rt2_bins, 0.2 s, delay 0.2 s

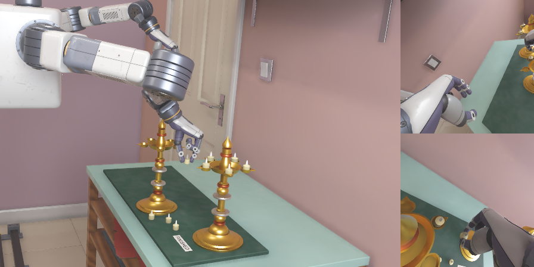R 485 -187 1012, 0 0 -100, 98 -18 0, 5, tips 15 33 125, 15 60 126, 7 45 64, -10 41 58, -22 41 52. L 538 200 1232, 0 0 -100, -87 50 0, 36, tips 15 -21 125, 24 -72 126, 6 -73 126, -10 -40 66, -22 -39 60. Base. Camera -83 -1474 1440, 41 88 -24, 91 -40 8

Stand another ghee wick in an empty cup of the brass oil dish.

0 145 137 159 128 128 128 255 128 128 128 128 128 128 128 128 128 128 128 128 128 128 128 128 128 128 128 128 128 158 128 128 128 128 128 128 128 128 128 128 128 128 128 128 128 128 128 128
